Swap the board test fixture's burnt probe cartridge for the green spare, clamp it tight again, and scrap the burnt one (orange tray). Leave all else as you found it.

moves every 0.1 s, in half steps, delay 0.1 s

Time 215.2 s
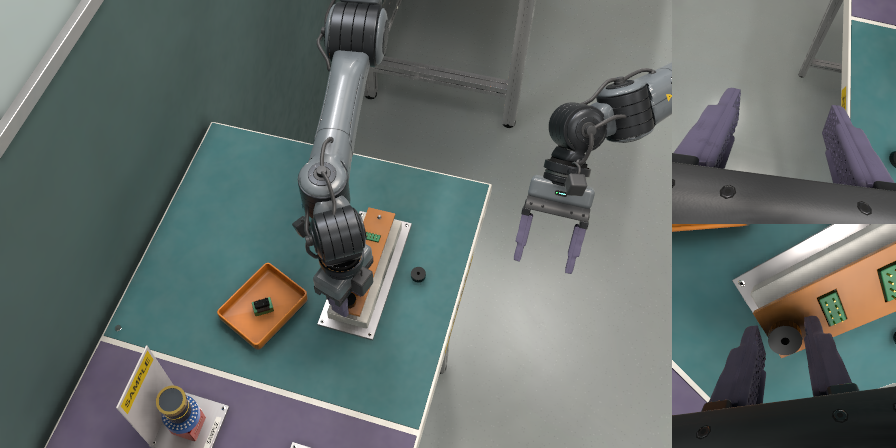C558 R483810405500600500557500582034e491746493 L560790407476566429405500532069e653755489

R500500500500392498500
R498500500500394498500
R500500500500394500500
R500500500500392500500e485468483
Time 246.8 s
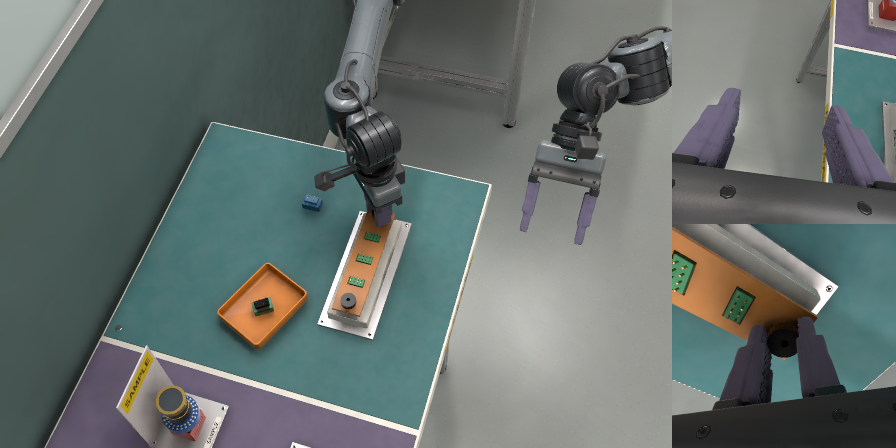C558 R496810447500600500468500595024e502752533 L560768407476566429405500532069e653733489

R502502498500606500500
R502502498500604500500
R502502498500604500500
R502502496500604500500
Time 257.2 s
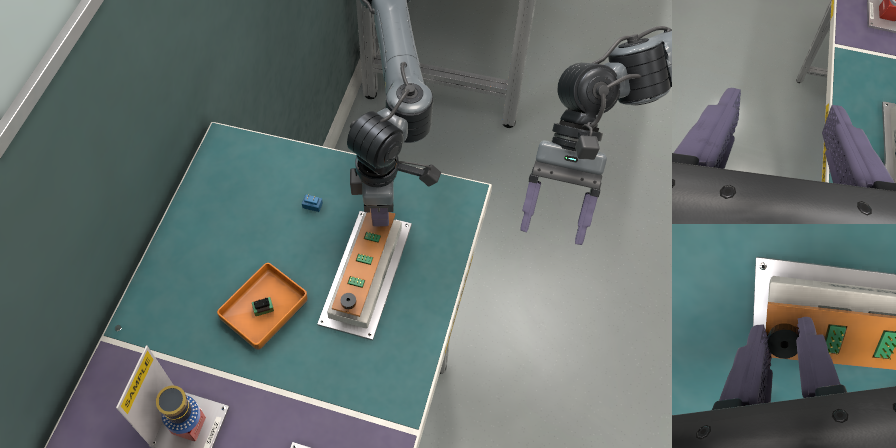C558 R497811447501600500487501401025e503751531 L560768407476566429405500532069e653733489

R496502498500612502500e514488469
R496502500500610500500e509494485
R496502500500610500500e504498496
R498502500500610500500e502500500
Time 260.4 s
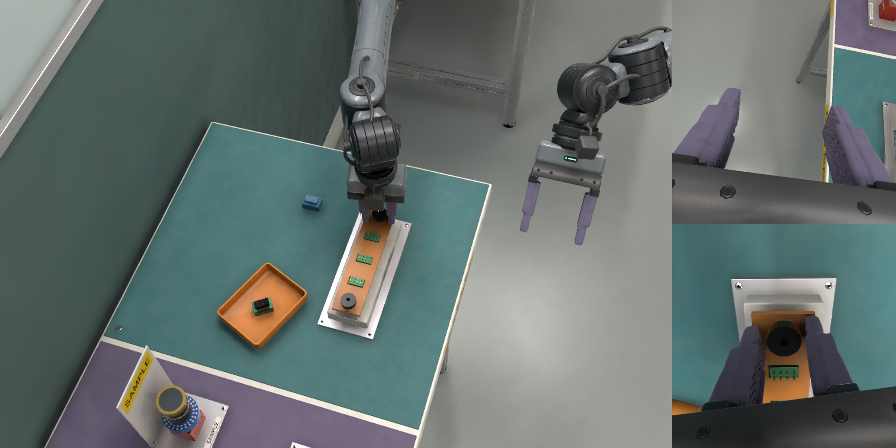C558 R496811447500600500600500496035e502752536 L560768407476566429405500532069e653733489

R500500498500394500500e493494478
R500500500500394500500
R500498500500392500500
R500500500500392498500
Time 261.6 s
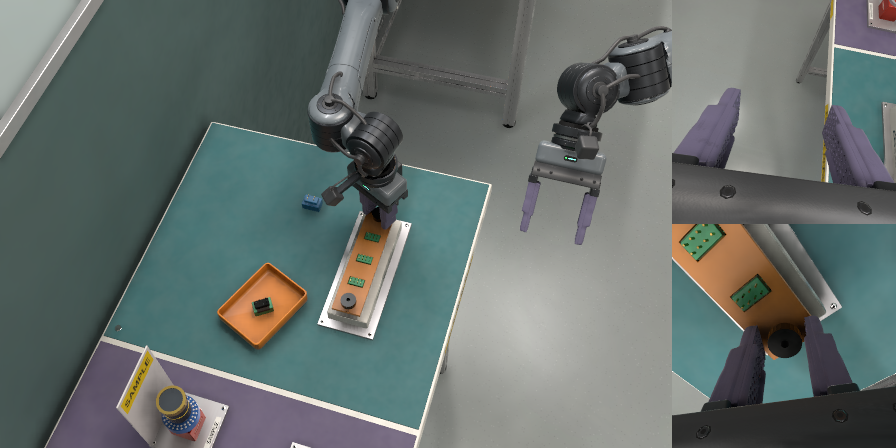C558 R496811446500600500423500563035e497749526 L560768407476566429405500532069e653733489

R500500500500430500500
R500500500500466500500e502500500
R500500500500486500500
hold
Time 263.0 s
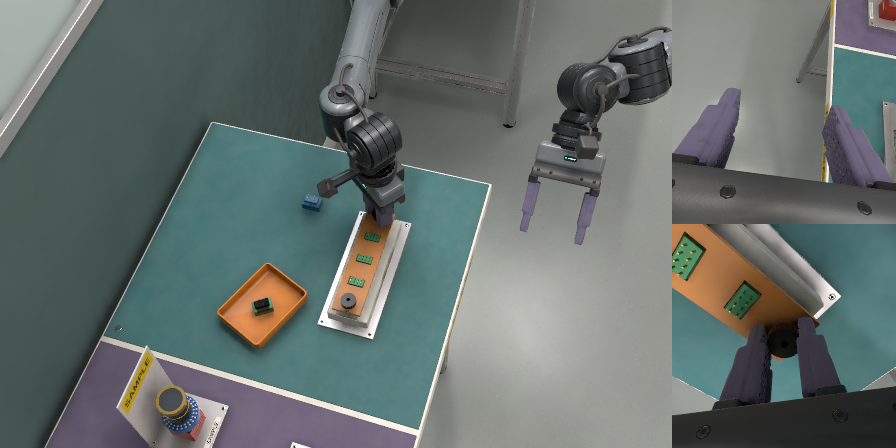C558 R496811447500600500454500589025e500751531 L560768407476566429405500532069e653733489

R502500498500608500500
R502500498500610500500
R502500498500610500500
R502500498500610500500
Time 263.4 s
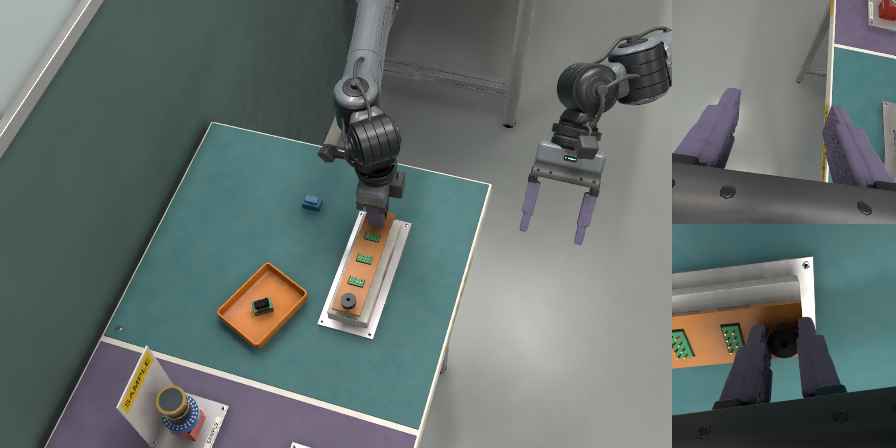C558 R496811447500600500535500594025e502752535 L560768407476566429405500532069e653733489

R502500496500610500500
R500500496500608500500
R500500496500608500500
R500500496500610500500
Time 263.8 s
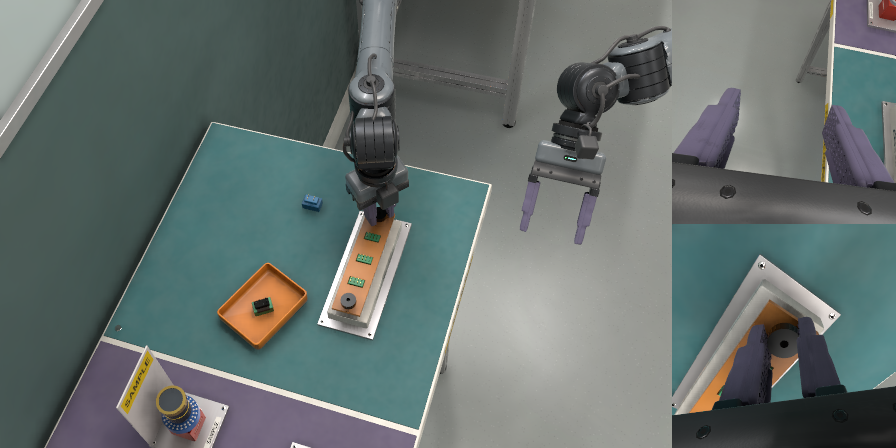C558 R496811447500600500593500537025e502753537 L560768408476566429405500532069e653733489

R500500496500610500500
R500500496500610500500
R500500496500610500500
R498500496500610500500
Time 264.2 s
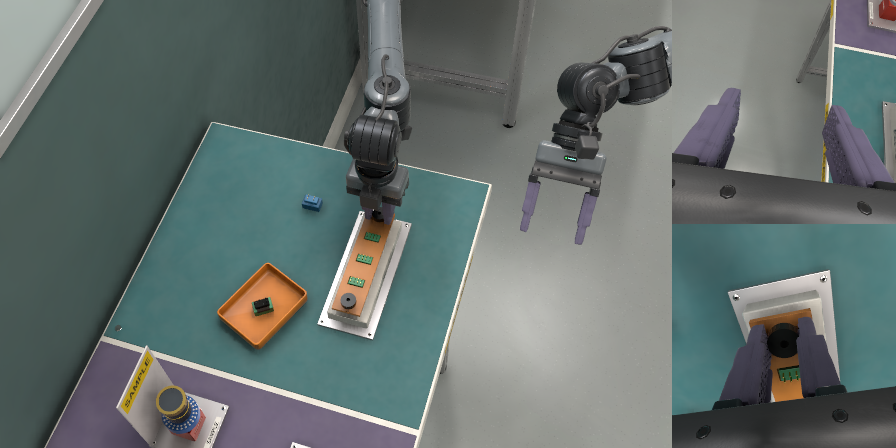C558 R497811447500600500590500456025e502753536 L560768407476566429405500532069e653733489

R498500496500610500500
R498500496500610500500
R498502496500608500500
R498502496500608502500e508488470
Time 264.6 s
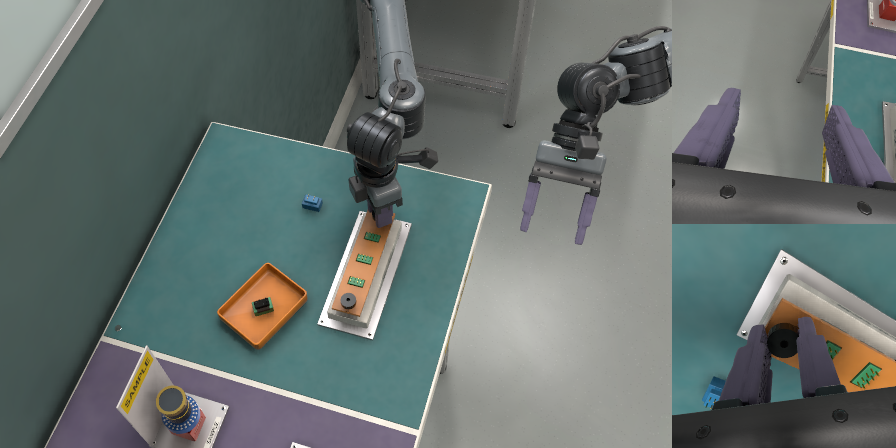C558 R497811447501600500528500404025e503752534 L560768407476566429405500532069e653733489

R498502498500610500500
R498502498500610500500
R498502498502610500500
R498502498502610500500e507494482
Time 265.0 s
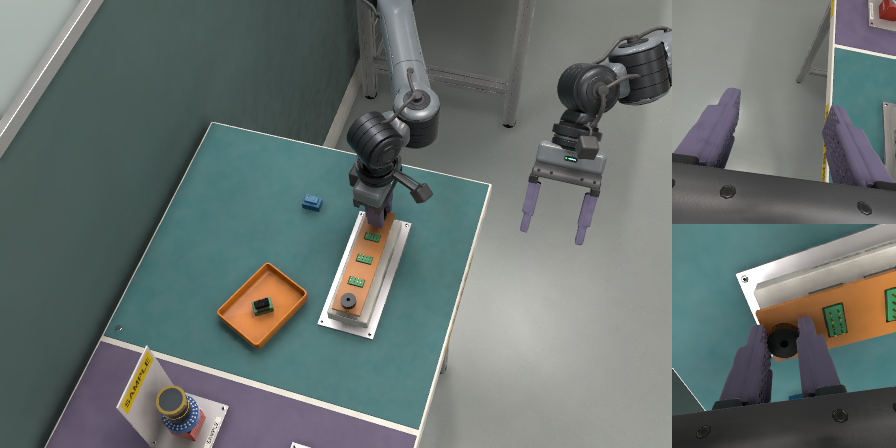C558 R497811447500600500448500415025e505750528 L560768407476566429405500532069e653733489

R498502498500610500500e500500498
R498502500500610500500e500500498
R498502500500610500500e502498496
R498502500500608500500e502498498
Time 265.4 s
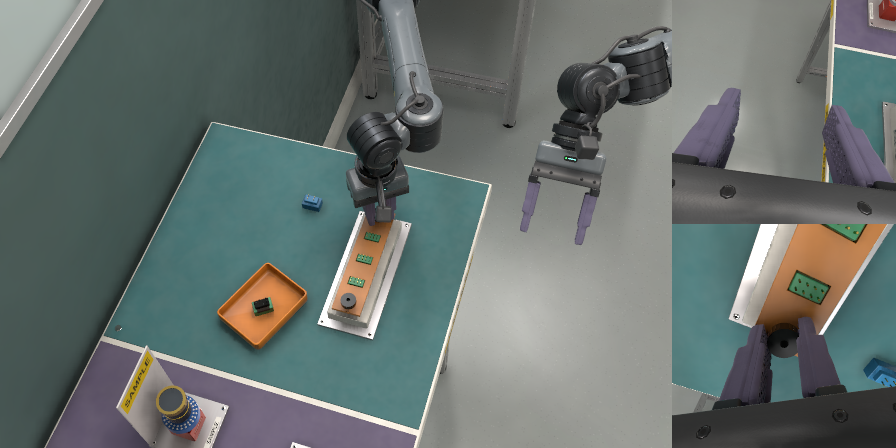C558 R497811446500600500402500482025e506749526 L560768407476566429405500532069e653733489

R500502500500608500500e502498498
R500502500500602500510e507496492
R500502500500572500500
R500502500500536500500
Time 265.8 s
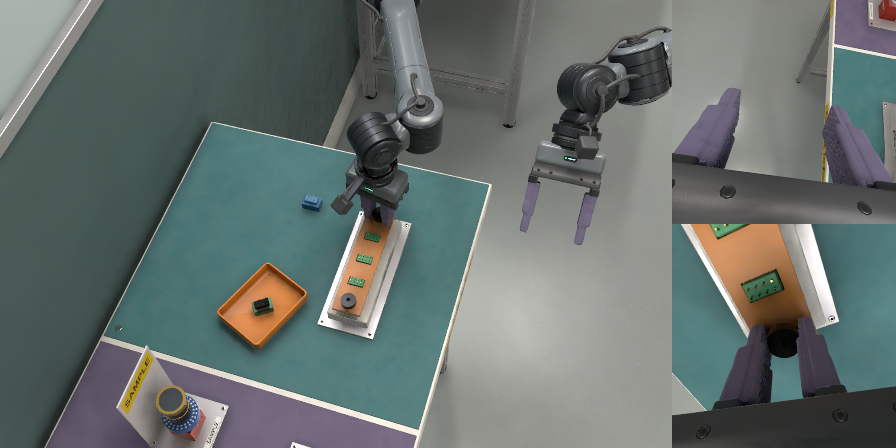C558 R496811447500600500417500555025e506749525 L560768407476566429405500532069e653734489

R500502500500512500500
R500502500500496500500
R500500498500454500500
R500500500500412500500
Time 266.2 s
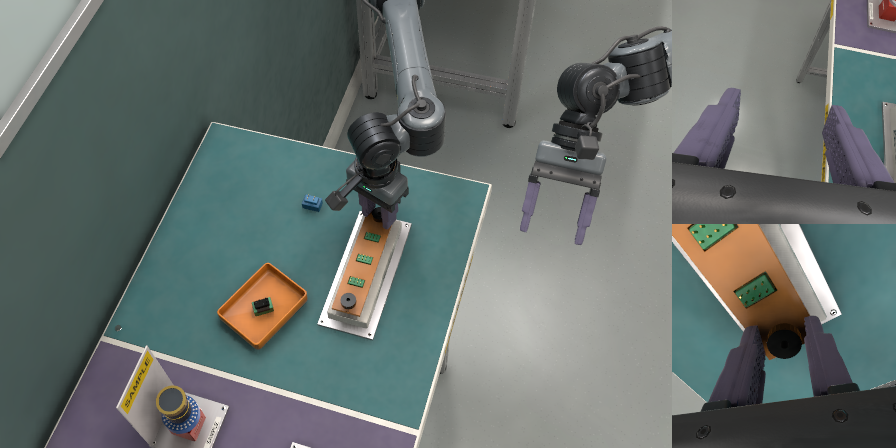C558 R497811446500600500419500558035e507748523 L560768407476566429405500532069e653734489

R498500502500394500500
R500500500500392500500
R500500500500392500500
R502498500500392498500
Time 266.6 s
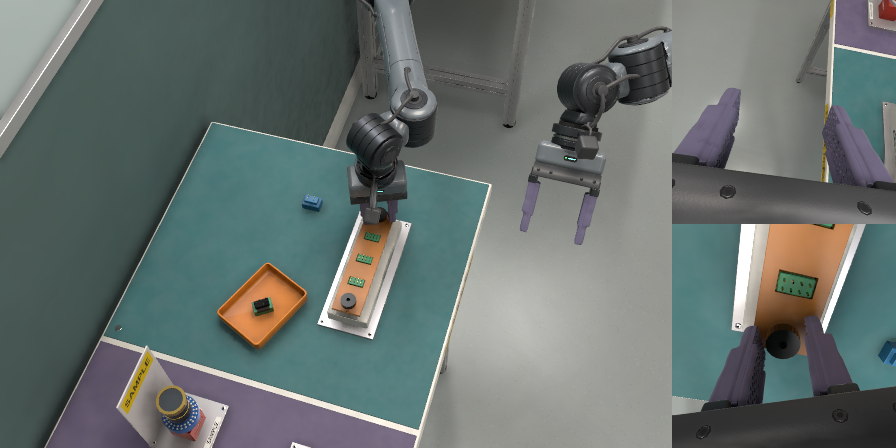C558 R496811446500600501402500482035e504751529 L560768407476566429405500532069e653734489

R500500500500392498500
R500500500498394498500
R500500500498394498500
R500500500500392500500
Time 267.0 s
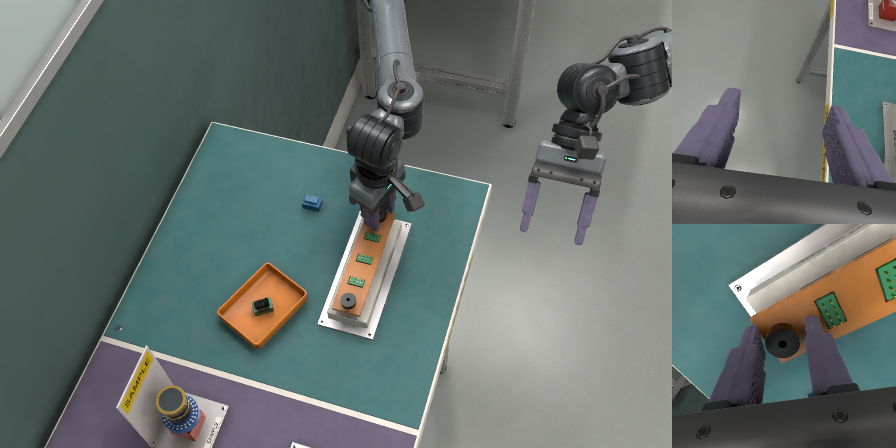C558 R497811446500600500447500415035e503752533 L560768407476566429405500532069e653734489

R500500500500392500500
R500500500500392500500
R500500500500392498500
R500498500500392498500
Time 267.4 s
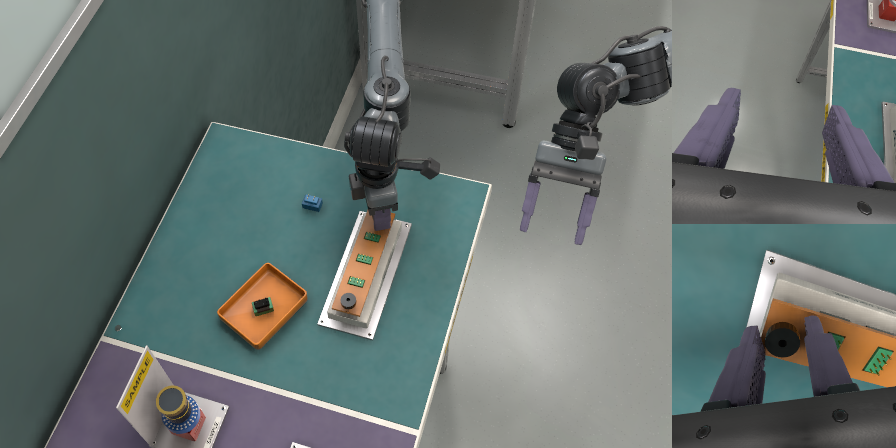C558 R497811446500600501528501404035e502753536 L560768407476566429405500532069e653734489

R500500500500392498500
R500500500500392500500
R500500500498392500500
R500500500500394498500
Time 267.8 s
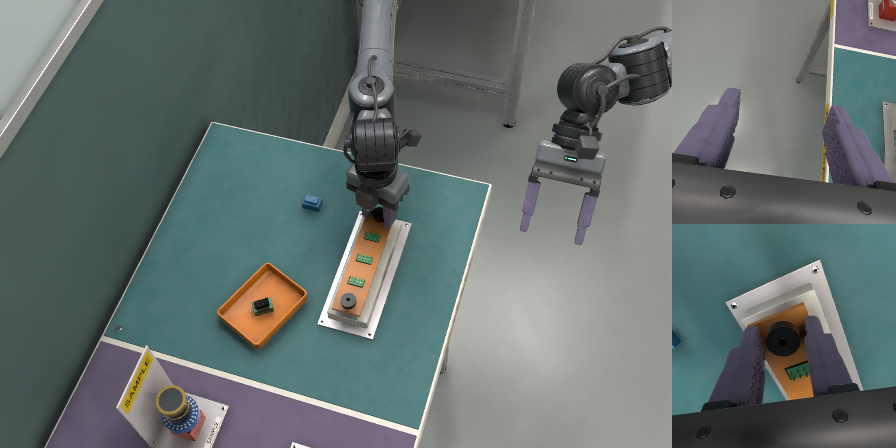C558 R497811446500600500590500456035e502753536 L560768407476566429405500532069e653734489

R500500500500394500500e497494484
R500498498500392500500
R498500500500392500500
R500500500500392498500
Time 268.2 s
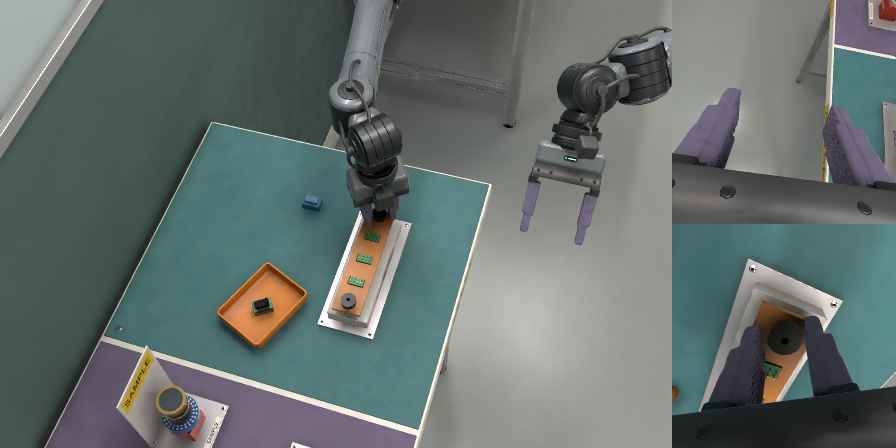C558 R496811446500600500593500537035e501752534 L560768407476566429405500532069e653733489

R500500500500392498500
R500500498500392500500
R500500500500394500500
R500498500500394500500
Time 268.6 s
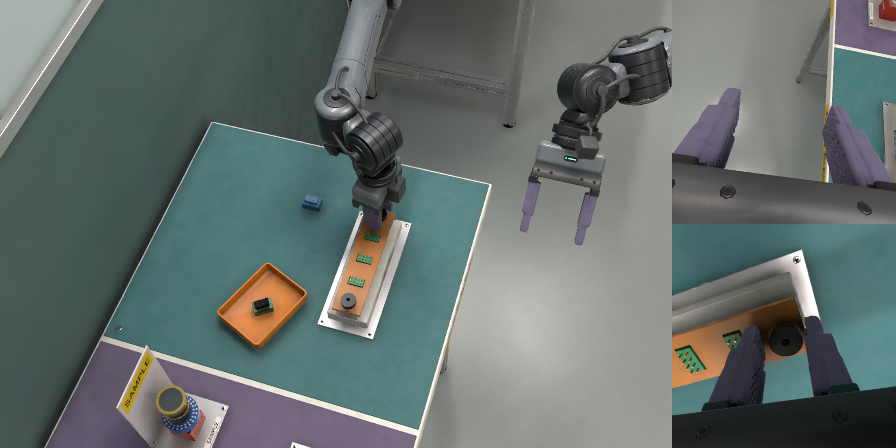C558 R496811446500600500535500594035e499751529 L560768407476566429405500532069e653733489

R500500500500392500500e493494486
R500500500502392500500e500498496
R502500502502392500500e502498498
R502500500500392500500e500500500
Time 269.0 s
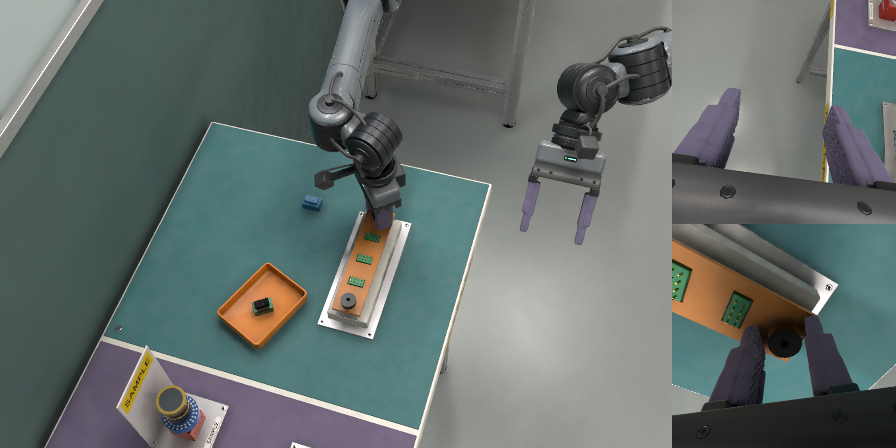C558 R497811447500600501455499589035e498749526 L560768407476566429405500532069e653733489

R500500500500392500500e500502502
R500500500500398500479e502500502
R500500498500430498500
R500500500500466498500e500500500
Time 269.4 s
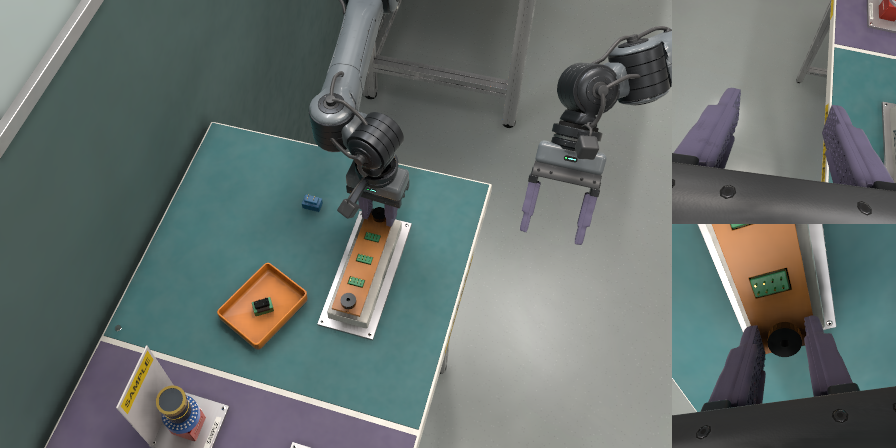C558 R497811446500600501405500532035e498749526 L560768407476566429405500532069e653733489

R498498500500488500500
hold
hold
hold
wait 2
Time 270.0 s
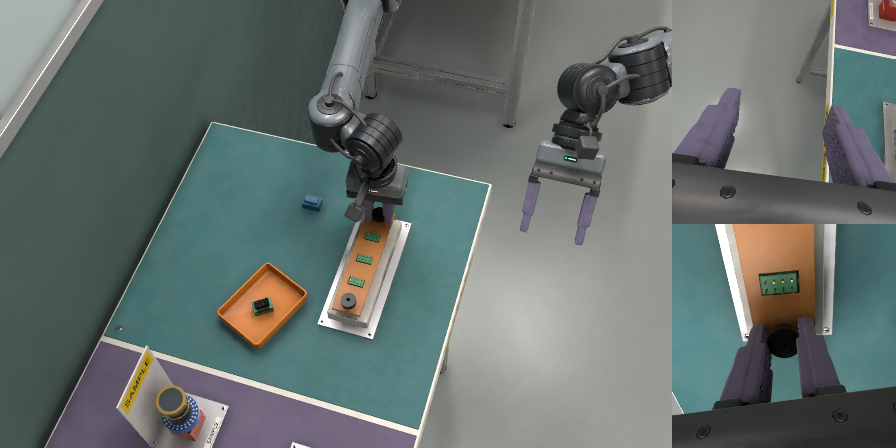C558 R497811446500600501403500523024e498749526 L560768407476566429405500532069e653733489

R500500500500542500500
R500500500500586502500
R500500500500600502500
R502500500500600500500
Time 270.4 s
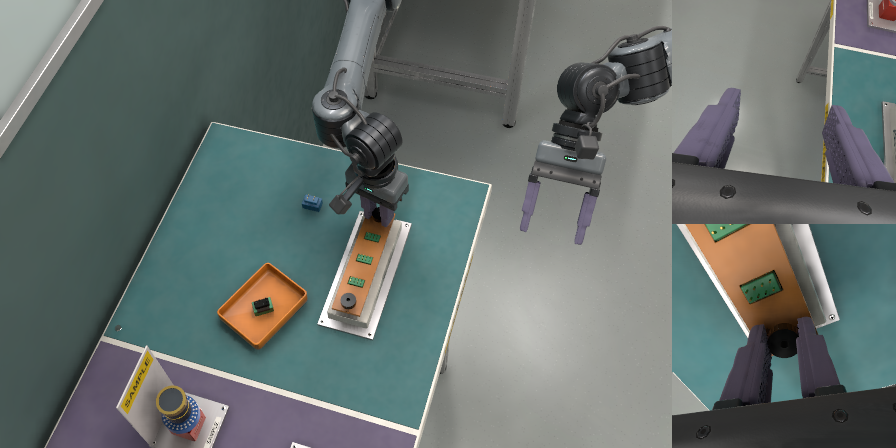C558 R496811446500600500420500560024e499750528 L560768407476566429405500532069e653733489

R502500500500602500500
R502500500500602500500
R502500498500602500500
R502500498500602500500
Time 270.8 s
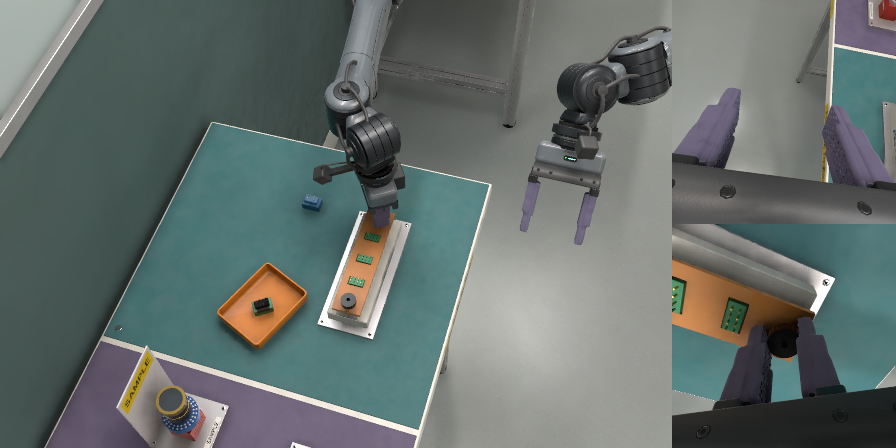C558 R496811447500600500485500599024e501752533 L560768407476566429405500532069e653733489

R502500498500600500500
R502500498500600500500
R502500496500602500500
R502500496500602500500
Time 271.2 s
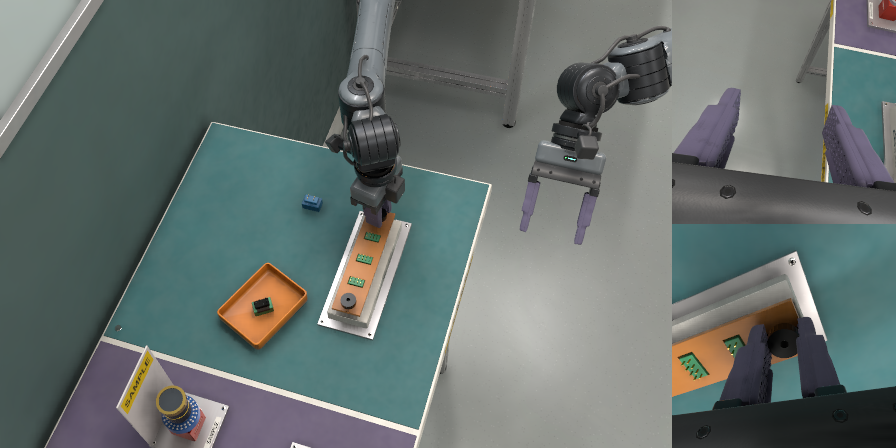C558 R496811447500600500558500581024e502752536 L560768407476566429405500532069e653733489

R502500496500602500500
R502500496500600500500
R500500494500600500500
R500500494500602500500
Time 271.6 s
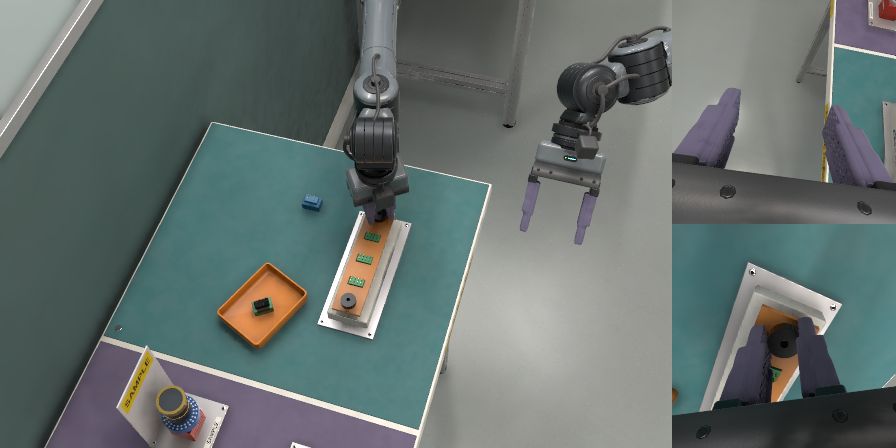C558 R497811447500600501598500518024e502753537 L560768408476566429405500532069e653733489

R500500494498602500500
R500500494498602500500
R498500494498602500500
R498500494498602502500
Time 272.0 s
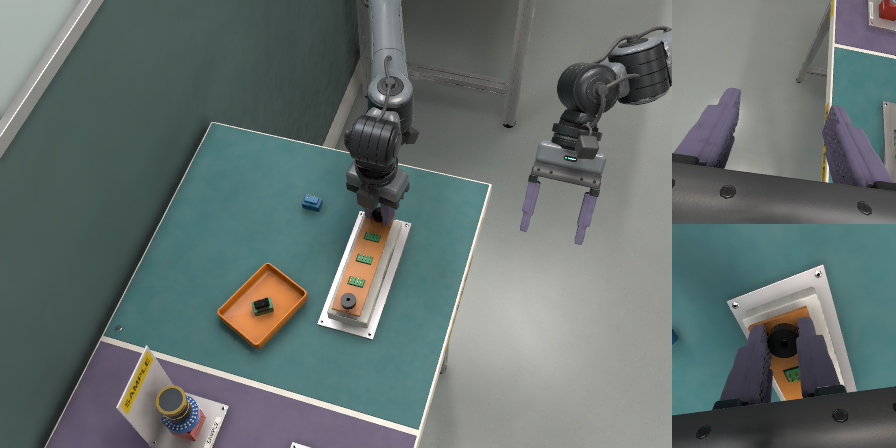C558 R497811447501600501583500444024e502752536 L560768407476566429405500532069e653733489

R498500496500602502500
R498500496500600502500
R498500496500602502500
R496500496500600502500
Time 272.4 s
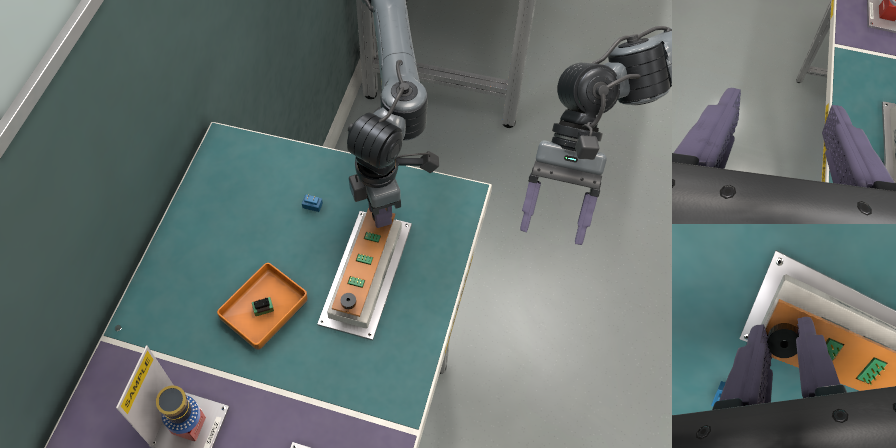C558 R497811447501600500520500402024e503752533 L560768407476566429405500532069e653733489

R496500498500592502500
R496500498500584502500
R496500498500580500500
R498500498500578500500
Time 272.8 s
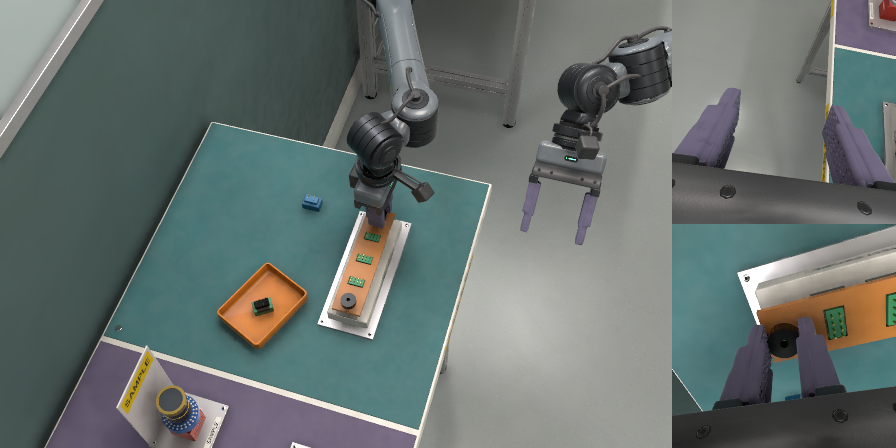C558 R497811447500600500454500411024e505750528 L560768407476566429405500532069e653733489

R498500500500578500500e503496486
R498500500500580500500e498500496
R498500500500580500500e498498500
R498500500502580502500e500498500
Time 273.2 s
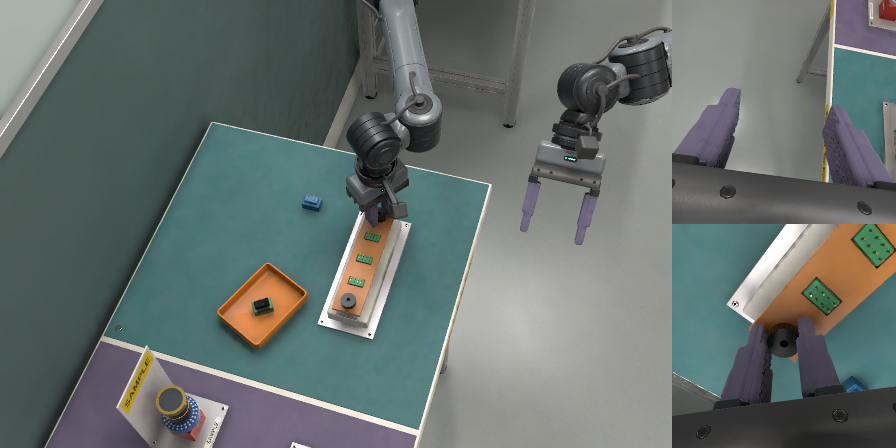C558 R497811447501600500412501452025e506749526 L560768407476566429405500532069e653734489

R498500500502580502500e498498498
R498500500500582500500e500500498
R500500500498582500500e502502498
R500500500500582500500e502500498
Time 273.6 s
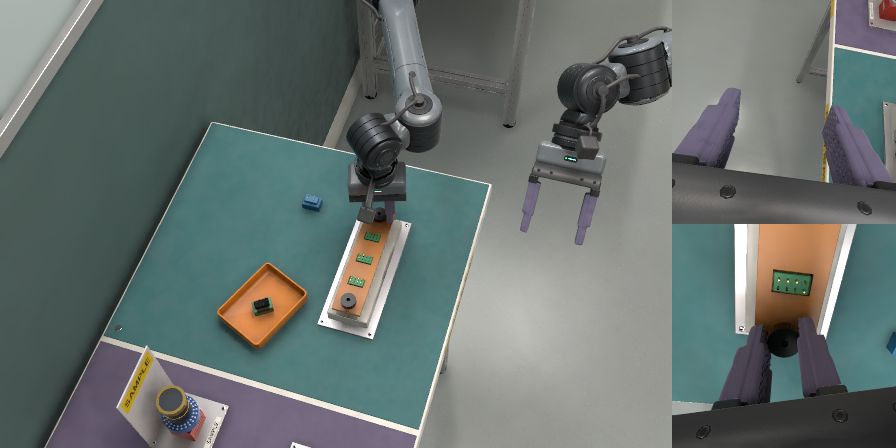C558 R497811447500600500400500510026e506749526 L560768407476566429405500532069e653733489

R500500498500582500500e502496494
R500500498500574500500
R500500500500548500500e502496494
hold
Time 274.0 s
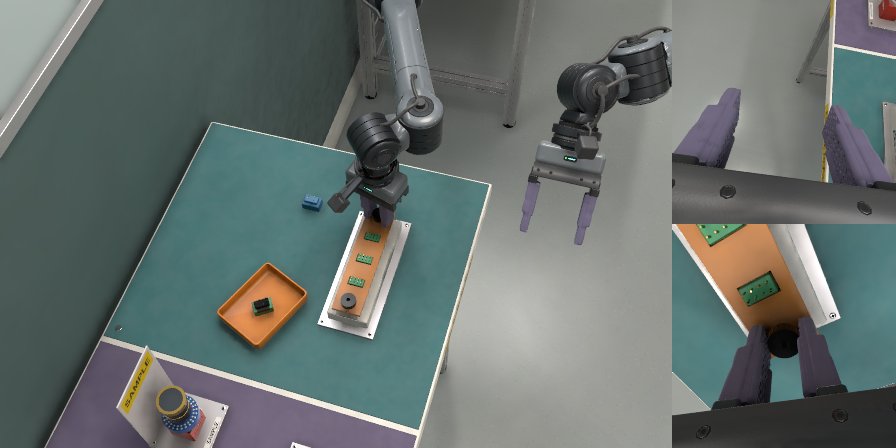C558 R496811446500600500420500560025e507749524 L560768407476566429405500532069e653733489

hold
R502500500500502500500
R502500500500502500515
hold
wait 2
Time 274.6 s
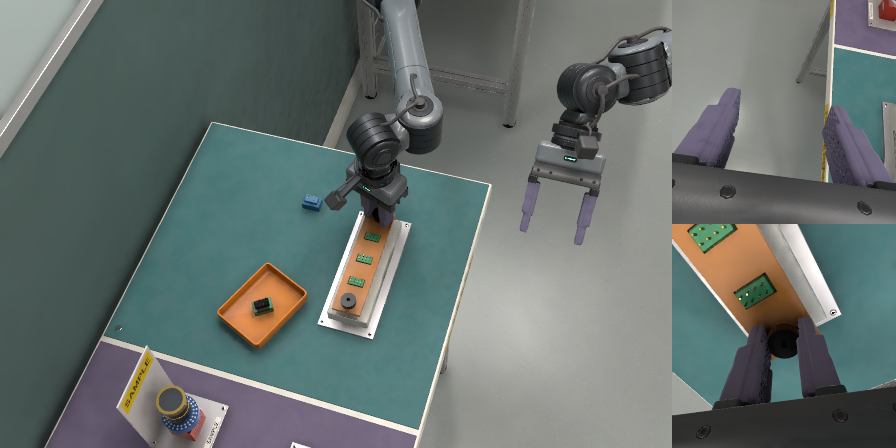C558 R496811446500600500422500563025e507749524 L560768407476566429405500532069e653733489

hold
hold
R498496500
R498474500
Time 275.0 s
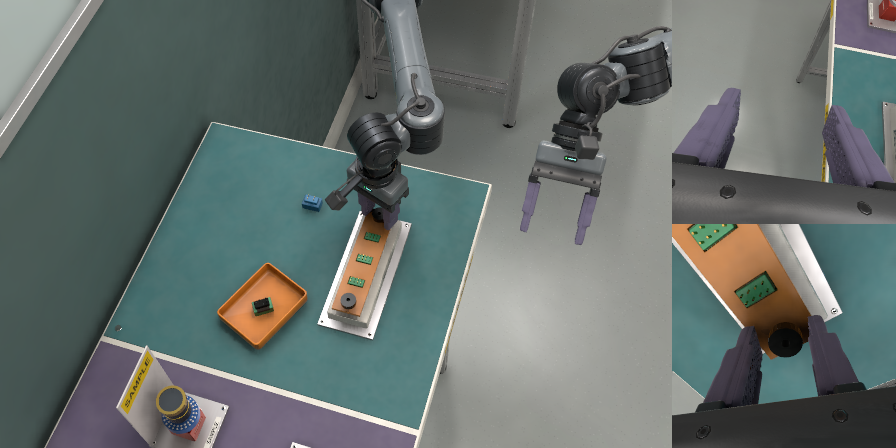C558 R497811446500600500423500563040e507749524 L560768407476566429405500532069e653733489

R500458500e441502506
R498470500e459504515
Re487506517
Re501508518
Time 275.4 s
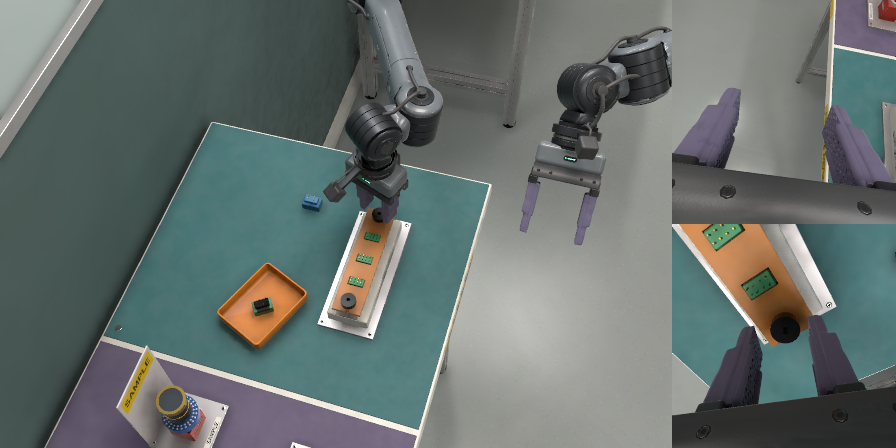C558 R496805446500600500423500563040e498749526 L560768407476566429405500532069e653733489

R500500500500500500530
R500482504492490501500
R503452508482474501500
R507442516476464502500e478516563
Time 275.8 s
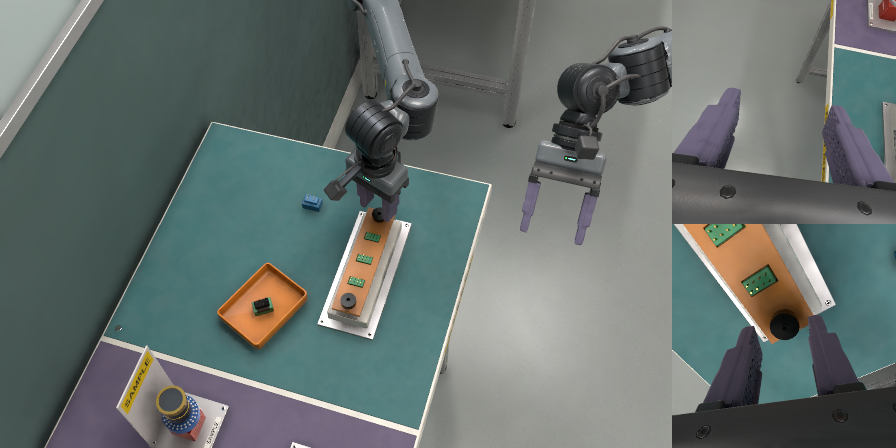C558 R497803446500600498421501561040e497750530 L560768407476566429405500532069e653733489

R509450519472460504500
R511458519471458508500
R509458519471458510500
R507456518471458512500
